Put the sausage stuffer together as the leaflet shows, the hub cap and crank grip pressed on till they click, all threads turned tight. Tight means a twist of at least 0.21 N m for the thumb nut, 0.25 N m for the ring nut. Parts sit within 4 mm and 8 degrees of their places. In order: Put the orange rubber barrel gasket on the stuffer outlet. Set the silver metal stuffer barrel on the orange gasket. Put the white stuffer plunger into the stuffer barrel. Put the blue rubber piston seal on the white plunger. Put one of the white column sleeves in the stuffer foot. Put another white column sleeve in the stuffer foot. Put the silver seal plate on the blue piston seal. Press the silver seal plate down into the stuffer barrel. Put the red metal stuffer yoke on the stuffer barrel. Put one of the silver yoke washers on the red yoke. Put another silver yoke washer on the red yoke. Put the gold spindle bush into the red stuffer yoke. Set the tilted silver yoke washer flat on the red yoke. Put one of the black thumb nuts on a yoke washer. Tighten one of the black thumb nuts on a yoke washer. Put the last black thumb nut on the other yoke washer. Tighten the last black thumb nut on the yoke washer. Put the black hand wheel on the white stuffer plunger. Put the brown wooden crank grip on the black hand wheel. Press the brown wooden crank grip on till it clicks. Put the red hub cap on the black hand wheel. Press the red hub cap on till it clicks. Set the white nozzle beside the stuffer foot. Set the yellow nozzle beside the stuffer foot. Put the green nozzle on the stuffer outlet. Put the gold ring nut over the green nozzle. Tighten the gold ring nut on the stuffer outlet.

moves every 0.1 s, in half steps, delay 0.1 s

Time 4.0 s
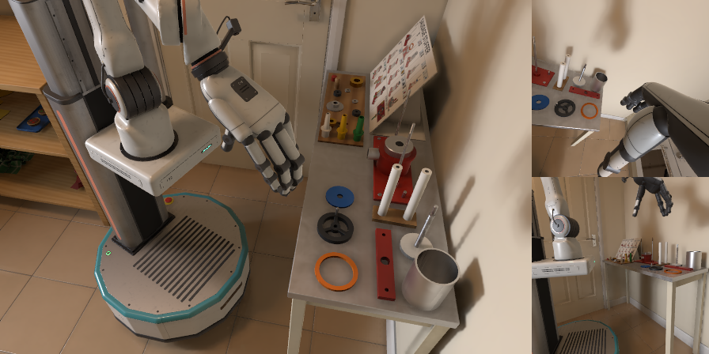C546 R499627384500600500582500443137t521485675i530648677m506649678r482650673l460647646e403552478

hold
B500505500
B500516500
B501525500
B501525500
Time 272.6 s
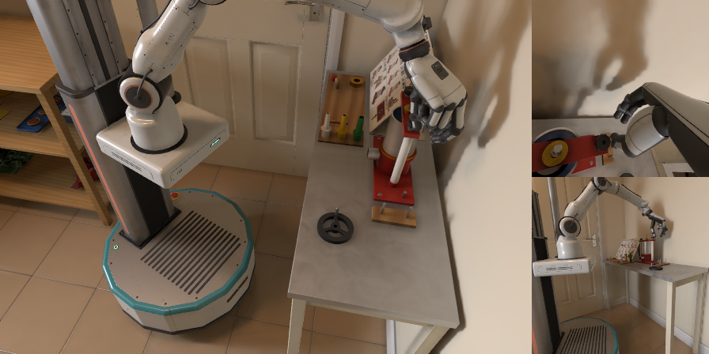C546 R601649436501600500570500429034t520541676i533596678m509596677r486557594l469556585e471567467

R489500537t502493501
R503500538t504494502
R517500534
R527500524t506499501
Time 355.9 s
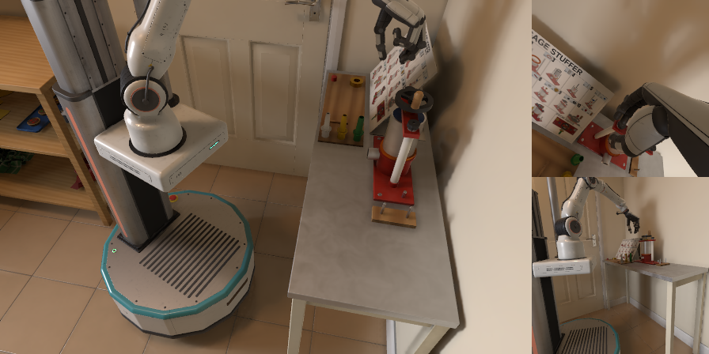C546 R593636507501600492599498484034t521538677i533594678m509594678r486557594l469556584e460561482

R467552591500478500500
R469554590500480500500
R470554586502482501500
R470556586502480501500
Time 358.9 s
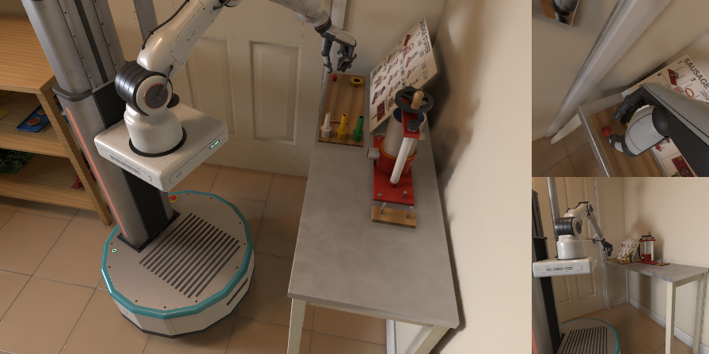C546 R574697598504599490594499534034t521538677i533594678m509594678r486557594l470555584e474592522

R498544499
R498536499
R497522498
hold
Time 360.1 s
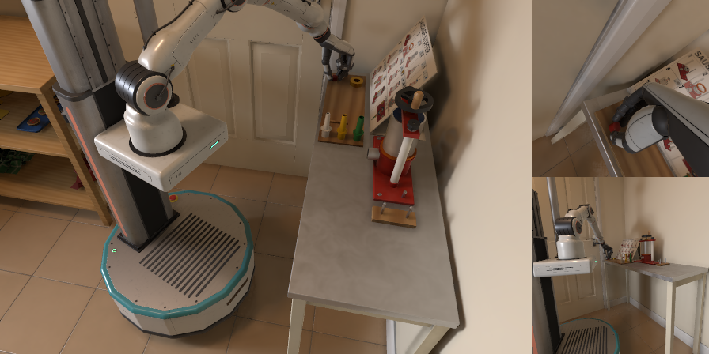C546 R574706598504599490594500534020t521546677i533587678m509586678r486557594l470555584e475596523

Rt501512497r500500496l501501496
Ri499492498r500500496l501501496
Rr500500496l501501496
R498496499t502510497r500500496
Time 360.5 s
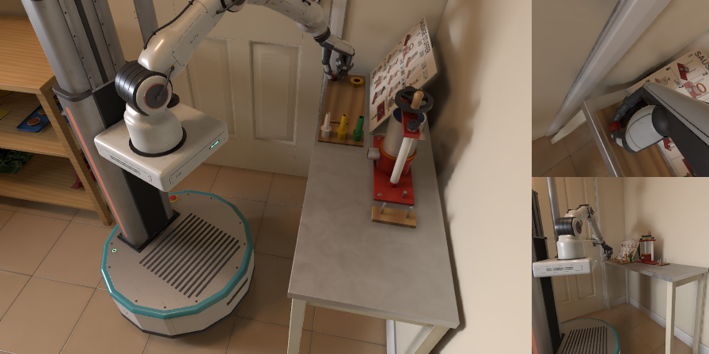C546 R574706598504599490594500534015t521549676i534587678m509583676r486557588l470556579e475596523

R498486499r500501496l500501497
R498474499t502509498r499501496l500501497
R500468500m499497499r499501496l500501497
R498472499r499501497l500501497
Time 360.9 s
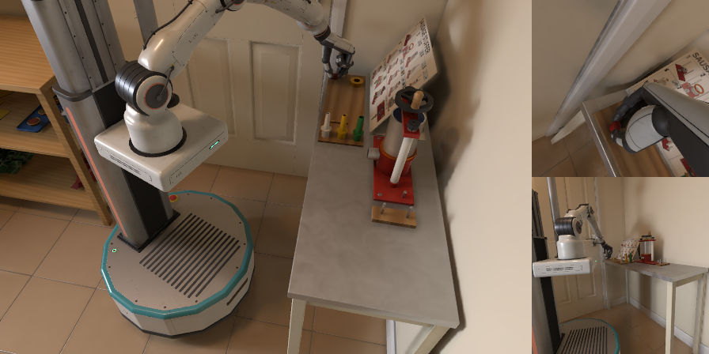C546 R574703598504599490594499534015t521549676i534587678m509583676r486558583l470558575e474594522

R500482497t502508498m500498500r500502498l500501498
Rt502507498i499494498m500499500r500502498
Rt502506498l500501499
Rt502505499i499495499r499502499
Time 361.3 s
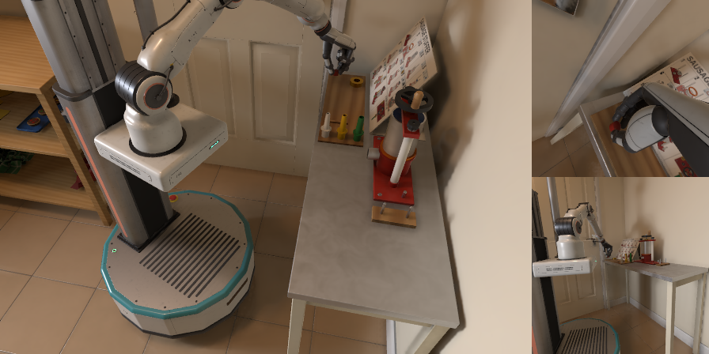C546 R574700598504599490594500534015t521549676i534587678m509582677r486560580l469559573e474593522

R499496494m501500500
R507484475
R514470450502502501500
R523460426502508501500t501504499i499496499m499500500l501499501
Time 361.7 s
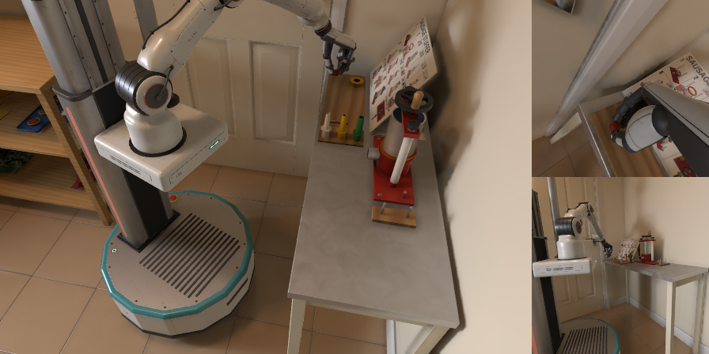C546 R575698594504599490594499534015t522548676i534587678m509582677r485561580l469560572e474590519

R527454411500510500500t500503499m499501500r500499501l501499502
R526450409500512500500r500499502
R526450409499514502500t501503499i499495498r500499502l501499502
R525450410497514500500t502505499m500499500
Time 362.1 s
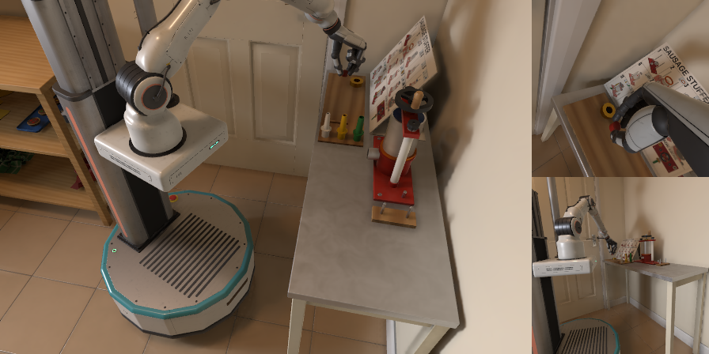C546 R581688576503600491597499526016t521548676i534587678m508583677r485560582l469559574e473581509

R524448412497514500500t502508498i499494498m500498499r500501499l501500500
R522444411499514502500t502511497i499493498m500496499r500501498l500501499
R521442409499514502500l500501498
R519440411497516500500i498492498r500501498
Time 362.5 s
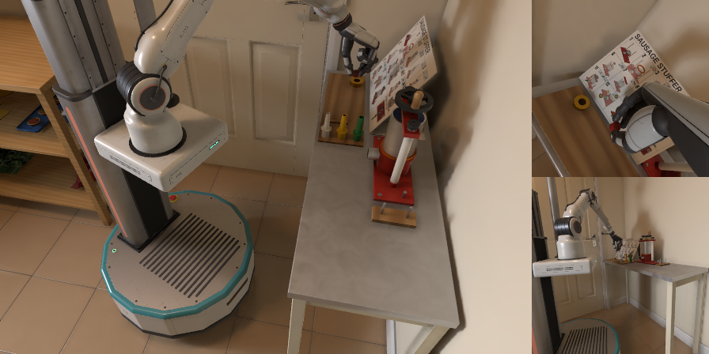C546 R587677556502600491599500516014t522548676i534586678m509582677r486560581l469559574e471574500

R517438417497518500500
R516436418497518500500t502509498
R514432417497518500500t502508498i499494498m500499499
R513432419499520502500t501507498
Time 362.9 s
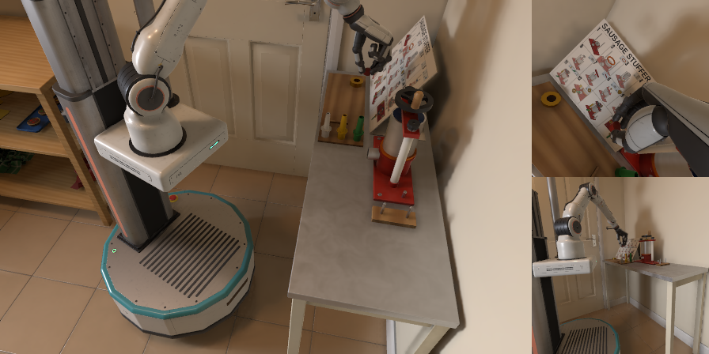C546 R590665540501599490600500504014t522548676i534586678m509581677r486561580l469559572e469570494

R510430419499522502500t501505498i499495498m500501500
R509430421497522500500t501505499
R509432418497522500500t502507498i499494498m500499500
R511434415497524500500t502511497i499492498m500497499
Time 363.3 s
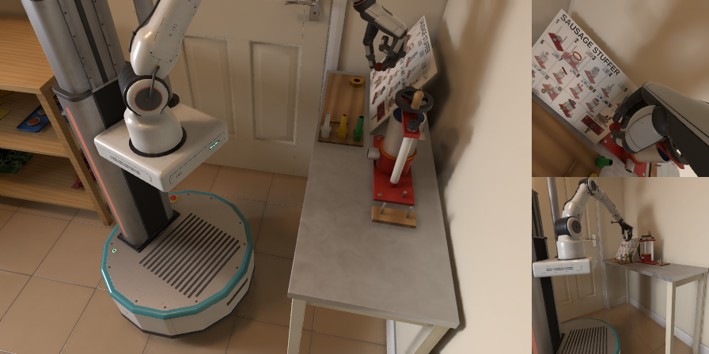C546 R593649520498599490599500487015t521548676i534586678m508582676r486561580l469559572e466565487

R511440412497526500500t502513497i498491498m500496499
R511448409497526500500t502512497
R511458405497524500500t502511497m500497499
R515470400497524500500t501508498i499493498m500499499
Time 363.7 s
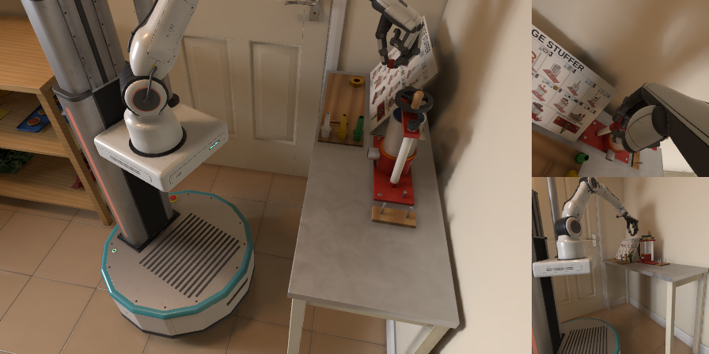C546 R596637500496599490595500468014t522549676i533587678m509581677r486561580l469559572e466565482

R518480397497524500500t501505499i499494498m501500500
R519492398499524502500t501503499i499495498m500501500
R519500398497522500500t501502500i500497499m500501501r500499502l501499502
R517510414497518500500r500498503l501499503
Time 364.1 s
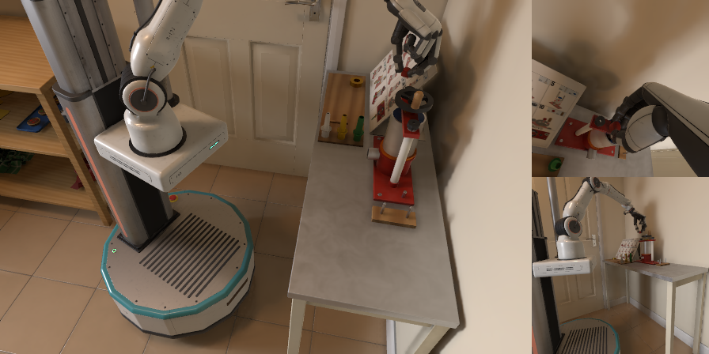C546 R600634478494599491587501452016t521548677i533586678m509582677r486561580l469559572e471567477

R512514433498512499500t501503499i499496499r500498504l501499504
R506510464498506499500i499497499r500499503l501499503
Rt501502499r500500502l501499502
Rr500500502l501499502
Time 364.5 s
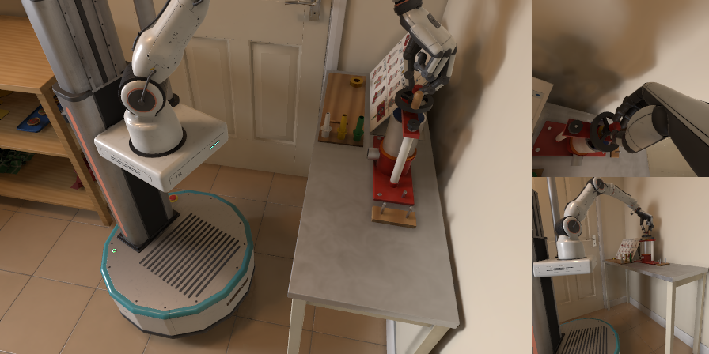C546 R603636466493599491584501445016t521547677i534586678m509583678r486559585l470557577e474569475

Rt501506499i499496499m500499499r500500501l500500501
Rt501508498i499495499m500498499r500501498l500501498
Rt501509498r500501496l501501497
R496498499t501507498i499494498l501501497
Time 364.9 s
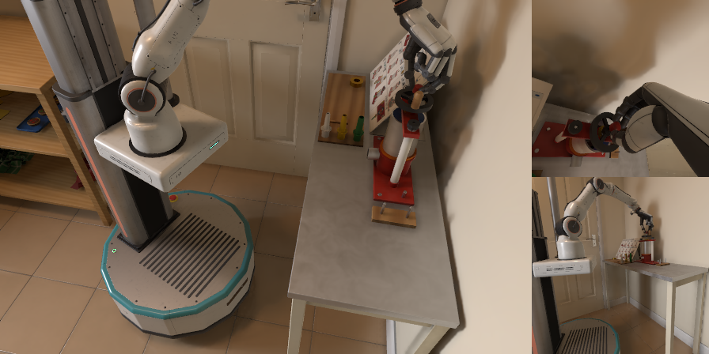C546 R603636466493599490584500445015t521548676i533587678m509582677r486560585l469557577e473569475

R494498501t501505499i500495499r499501497l500501497
Rt501503500i500496499m500499500r499500499l500501499
Rr500500501l500500501
Rm500501500r500499503l501499503
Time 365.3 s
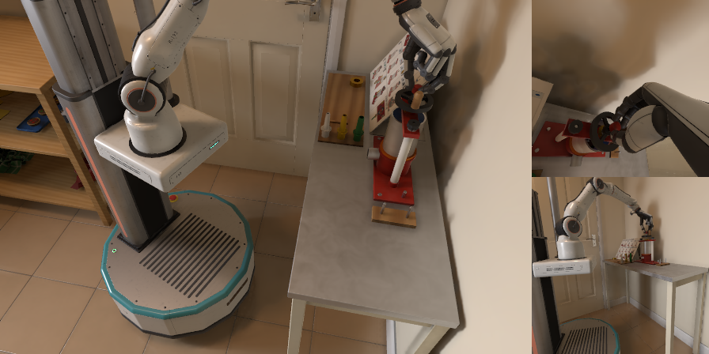C546 R603636466493599490584500445016t521547677i534586678m509582677r486560581l469559574e473569475

Rr500499503l501499503
Rt501503499i499497499r500499503l501499503
R498498499499500502500t501502499i499498499r500499503l501499503
R498502499r500499503
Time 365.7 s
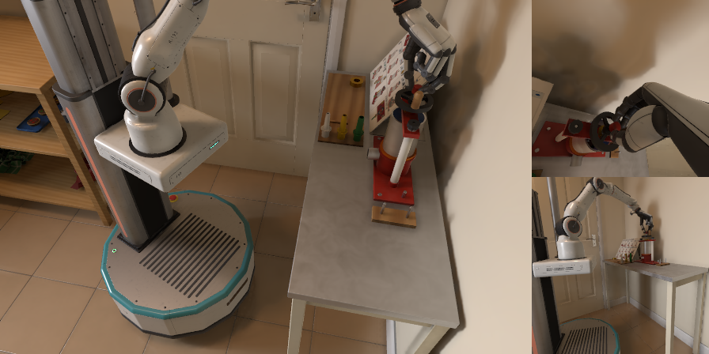C546 R603636466493599490584500445017t521547677i534586678m509583677r486559586l470557578e474569475

R500510500r500499503l500499502
R497514500498500499500t501504499i500497499
R497516500t501505499i500496499m500499500r500500499l501500500
R497510500t501507498r500501497l501501497
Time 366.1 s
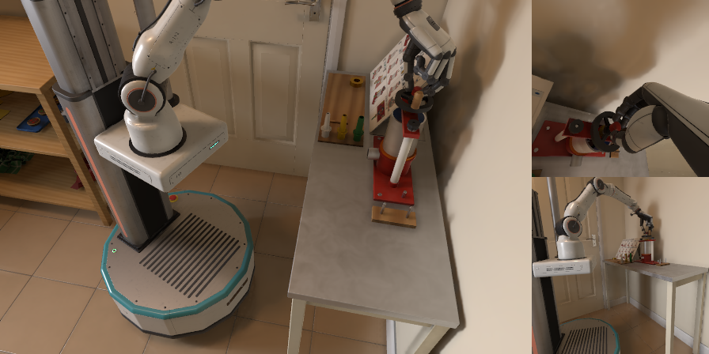C546 R603639466493599489584500445017t521547677i534586678m509583677r486558589l469556580e474569475

Ri499496499m500498499r500501496
Rt501505499i499497499m500499500r500501496l500501497
Rt501503499r500501498l500501499
Rt501504499
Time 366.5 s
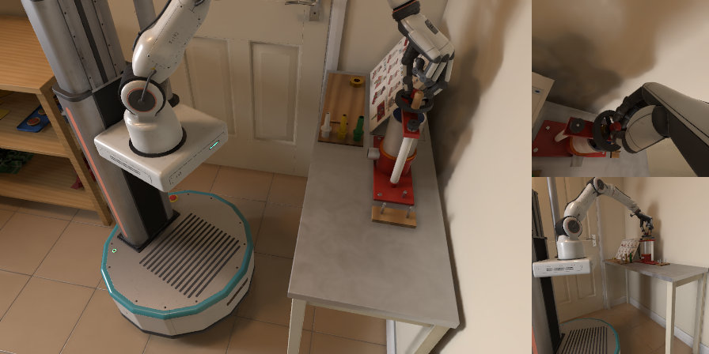C546 R603640466493599489584500445016t521547677i534586678m509583677r486559584l469557577e474569475

Rt501502500i500498500r500500501
Rt500501500i500501500m500500499l500499500
Rt500499500m500501500
Ri500502500m500502500
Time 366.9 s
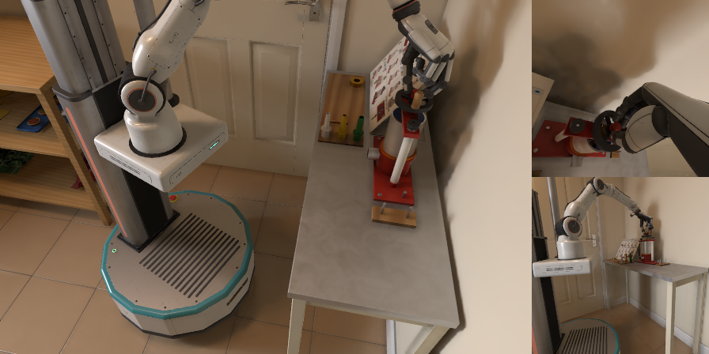C546 R603640466493599489584500445017t521546677i534587678m509582677r486559585l469557577e474569475

Rt500498500i500503500m500503500
Rt500498500i500503500m500504500
Rt500495500i500504500m500507500r500499503l501500502
R496498499t501497500l500501504
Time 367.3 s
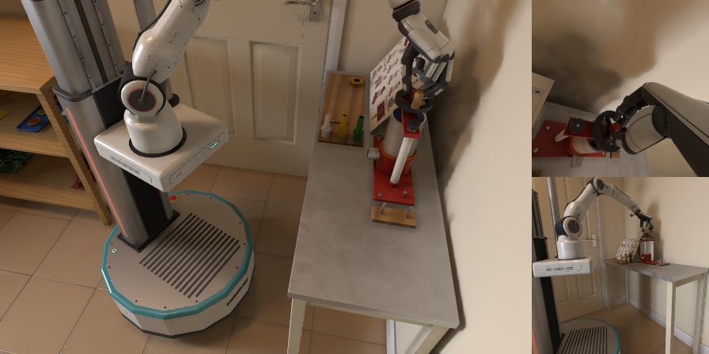C546 R603640466493599489584500445023t521544677i534590678m509587677r486559585l469557577e474569475

Rm500504501r499501504l500500504
Rr500500503
R498486499t500507500i500495500m500496500r500499505l501498504
R498464499t500506500m500495500
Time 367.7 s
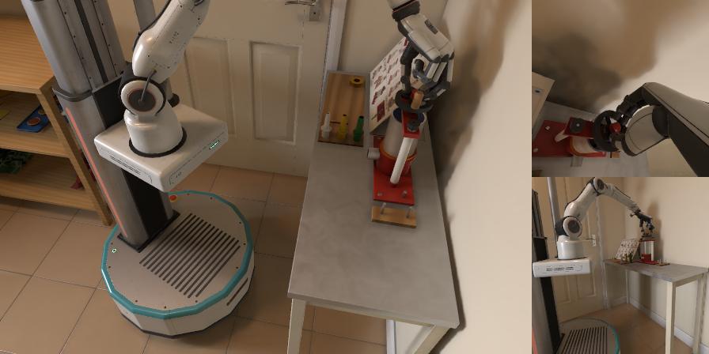C546 R603640466493599489584500445029t521541677i534592678m509592678r486558590l469557581e474569475

R500448500503496500500t500506500i500494500m500495500
R504448501507486498500t500505500i500494500m500495500
R507454501508480496500t500505500i500494500m500495500
R504450498509476495500t500505500i500494500m500495500
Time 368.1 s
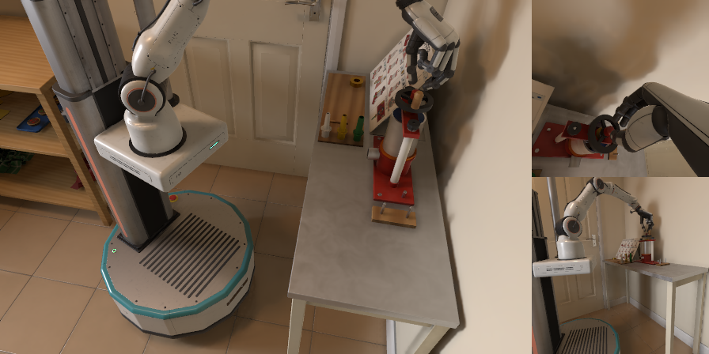C546 R604631467494599491587501451013t522550677i534584678m509584678r486557593l470555584e473568474

R498454499509476495500t500505500i500494500m500495500
R492464497511476493500t500505500i500494500m500495500
R491494495509478495500t500505500i500494500m500495500
R489530494508484496500t499505500m500495500
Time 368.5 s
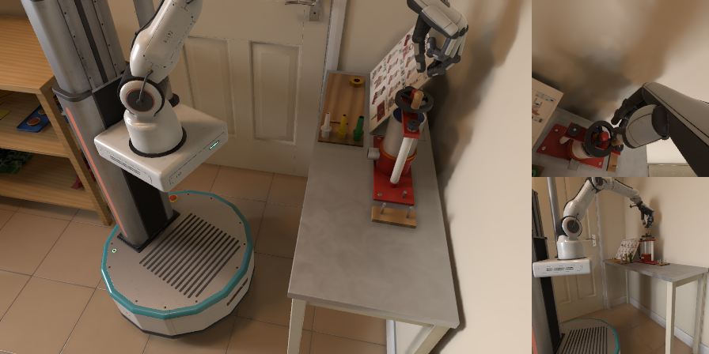C546 R604623467499600497595500468000t522556677i534576679m509578678r486557593l470555584e468565470

R487552494505490497500t500504499i499497499m500498499
R484554498t500508497i499496498m500496498r500500497l501501497
R486536499t501509497i499495498m500495498r500500496l501501496
R493514499t501505498i499497499m500497499r500500496l502501496
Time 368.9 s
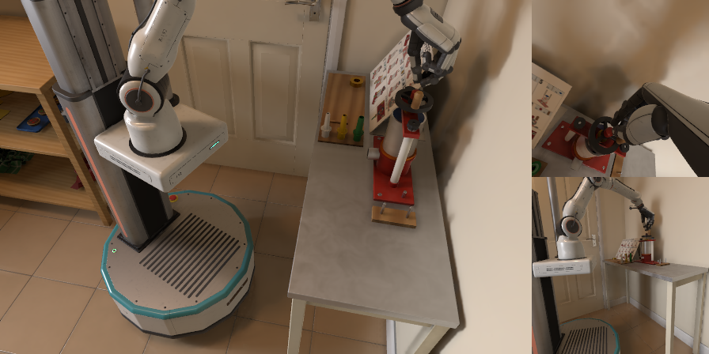C546 R602633466501600500597499474000t521560676i534573678m509574677r486557591l470556582e465563469

Rt500503499i499498499m500499499r500500496l501501496
Rr500500496l500501497
Rr499501497
R497504500m500498500
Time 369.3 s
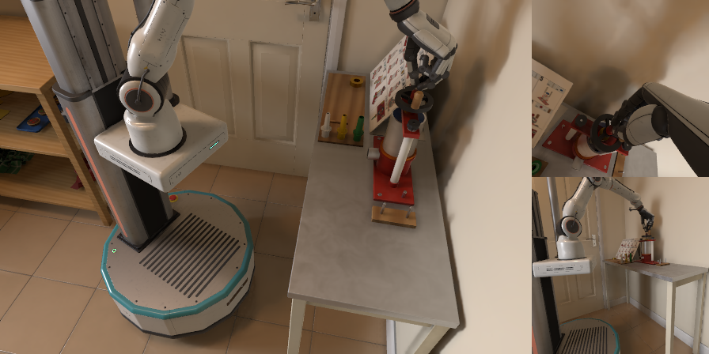C546 R602634466501600500597499474000t521560676i534573678m509574677r486557586l470557578e465563469

R497514500
R497520500r500501500
R497518500
R496518499
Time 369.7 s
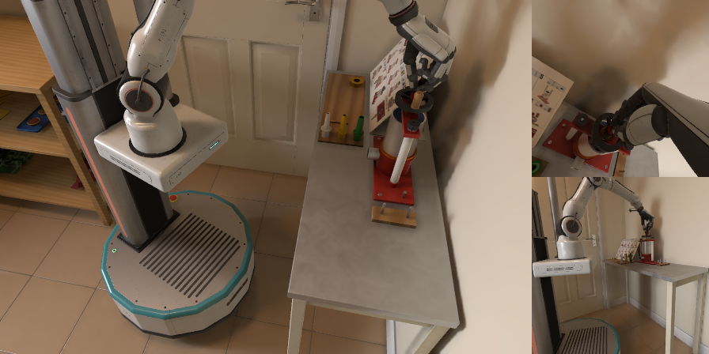C546 R602637466501600500597499474000t521559676i534573678m509573677r486558586l470557577e465563469

R494524501t501506498i499497499l500500501
R494530501t501511497i499495499m499498500r500500499l501500500
R494534501502500504500t501513496i499494498m499497499r500501497l500501498
R494536501t501509497i499495498m500499500l500501497
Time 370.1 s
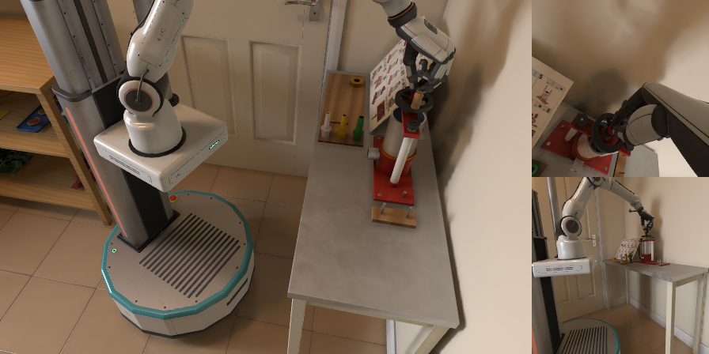C546 R603637466503600500597497474000t521559676i534572678m509571676r486559585l470557577e465563469

Rt501506498i499496499m500500501l500500499
Rr500500501
Rl501499502
hold
